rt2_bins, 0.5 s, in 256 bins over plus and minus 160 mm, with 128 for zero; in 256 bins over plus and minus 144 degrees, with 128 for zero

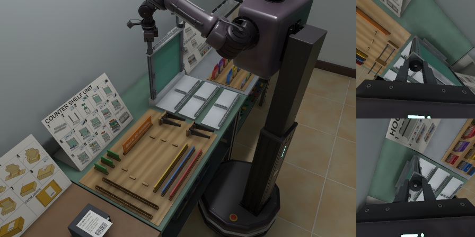R 649 -149 364, 0 0 -100, -71 -70 0, 27. L 580 163 365, 0 0 -100, 73 -68 0, 28. Base. Camera -410 1045 1137, 49 -54 -69, -74 -67 0

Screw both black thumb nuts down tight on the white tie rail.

0 129 128 129 128 128 128 169 128 128 128 128 128 128 155 128 128 128
